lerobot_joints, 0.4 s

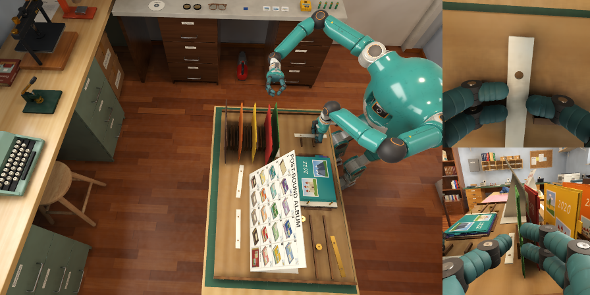R joints 98 93 -92 91 -148 -53 -35, 592 -251 940, 40 92 0, 92 -40 -1, 8, tips 0 -13 145, 12 12 147, -12 12 147. L joints 131 41 -95 102 -78 72 155, 453 -15 809, 0 -1 -100, 37 93 -1, 15, tips 0 17 129, 12 -15 130, -12 -15 130. Torso joints 347. Base. Camera 1150 496 2002, -16 -45 -88, -94 34 0
{"right_j1.pos": 97.8, "right_j2.pos": 92.8, "right_j3.pos": -92.3, "right_j4.pos": 91.4, "right_j5.pos": -147.6, "right_j6.pos": -53.4, "right_j7.pos": -35.2, "right_grip.pos": 6, "right_thumb_x.pos": 0.0, "right_thumb_y.pos": -12.9, "right_thumb_z.pos": 145.2, "right_index_x.pos": 11.5, "right_index_y.pos": 12.1, "right_index_z.pos": 147.0, "right_middle_x.pos": -11.5, "right_middle_y.pos": 11.9, "right_middle_z.pos": 146.6, "left_j1.pos": 131.2, "left_j2.pos": 40.5, "left_j3.pos": -95.5, "left_j4.pos": 102.4, "left_j5.pos": -77.7, "left_j6.pos": 71.7, "left_j7.pos": 154.6, "left_grip.pos": 12, "left_thumb_x.pos": 0.0, "left_thumb_y.pos": 17.4, "left_thumb_z.pos": 128.9, "left_index_x.pos": 11.5, "left_index_y.pos": -14.8, "left_index_z.pos": 130.5, "left_middle_x.pos": -11.5, "left_middle_y.pos": -15.1, "left_middle_z.pos": 130.3, "t1.pos": 346.7, "forward.pos": 0.0, "left.pos": 0.0, "turn_left.pos": 0.0}

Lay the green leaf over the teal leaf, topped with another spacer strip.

{"right_j1.pos": 97.8, "right_j2.pos": 92.8, "right_j3.pos": -92.3, "right_j4.pos": 91.4, "right_j5.pos": -147.6, "right_j6.pos": -53.3, "right_j7.pos": -35.2, "right_grip.pos": 7, "right_thumb_x.pos": 0.0, "right_thumb_y.pos": -13.0, "right_thumb_z.pos": 145.2, "right_index_x.pos": 11.5, "right_index_y.pos": 12.0, "right_index_z.pos": 147.0, "right_middle_x.pos": -11.5, "right_middle_y.pos": 11.7, "right_middle_z.pos": 146.7, "left_j1.pos": 131.5, "left_j2.pos": 40.8, "left_j3.pos": -95.3, "left_j4.pos": 102.5, "left_j5.pos": -77.3, "left_j6.pos": 72.2, "left_j7.pos": 154.3, "left_grip.pos": 0, "left_thumb_x.pos": 0.0, "left_thumb_y.pos": 14.6, "left_thumb_z.pos": 127.7, "left_index_x.pos": 11.5, "left_index_y.pos": -11.8, "left_index_z.pos": 129.2, "left_middle_x.pos": -11.5, "left_middle_y.pos": -12.1, "left_middle_z.pos": 129.0, "t1.pos": 346.7, "forward.pos": -0.1, "left.pos": -0.1, "turn_left.pos": 0.0}
